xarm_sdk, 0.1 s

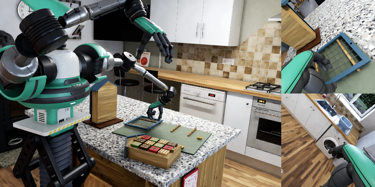R 431 7 526, 0 0 -100, 100 0 0, 96, tips 15 -12 123, 21 106 124, 4 106 125, -13 107 122, -28 104 102. L 168 677 68, -1 2 -100, 100 -5 -1, 36, tips 15 -22 124, 24 -72 126, 6 -72 125, -10 -40 66, -21 -39 60. Base. Camera 797 -815 608, -43 87 -23, 89 45 5
right.set_servo_cartesian([430.6, 7.3, 525.7, -179.8, 0.1, 90.0])
right.set_gripper_position(850)
right.move_thumb(14.9, -12.0, 123.1)
right.move_index(21.1, 105.6, 124.2)
right.move_middle(3.9, 106.3, 125.3)
right.move_ring(-12.6, 106.7, 121.6)
right.move_little(-28.2, 104.4, 102.2)
left.set_servo_cartesian([168.3, 676.8, 67.8, -179.5, -1.2, 87.1])
left.set_gripper_position(318)
left.move_thumb(15.4, -21.5, 124.4)
left.move_index(23.8, -72.5, 125.5)
left.move_middle(6.0, -72.3, 124.8)
left.move_ring(-9.7, -40.1, 66.2)
left.move_little(-21.4, -39.3, 59.6)
base.move(0.0, 0.0, 0.0)

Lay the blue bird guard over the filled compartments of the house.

right.set_servo_cartesian([430.7, 7.3, 525.6, -179.8, 0.1, 90.0])
left.set_servo_cartesian([168.8, 677.3, 56.4, -180.1, -0.7, 87.1])
left.set_gripper_position(236)
left.move_thumb(15.4, -26.5, 124.4)
left.move_index(23.8, -66.5, 125.6)
left.move_middle(6.0, -68.3, 125.8)
left.move_ring(-10.5, -40.1, 65.8)
left.move_little(-21.3, -39.3, 59.7)
base.move(0.1, 0.1, 0.0)
